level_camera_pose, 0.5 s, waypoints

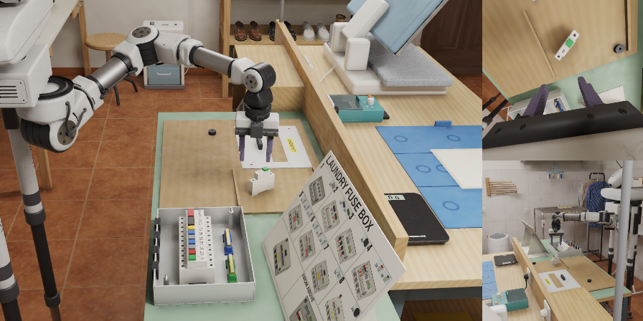R 66 723 1278, 1 100 0, 100 -1 -4, 58. Base. Camera 881, 2 50 87, 100 -4 0
R517681570501600500600499496058 B500500500

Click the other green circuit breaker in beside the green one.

R522687583501600501582498556058
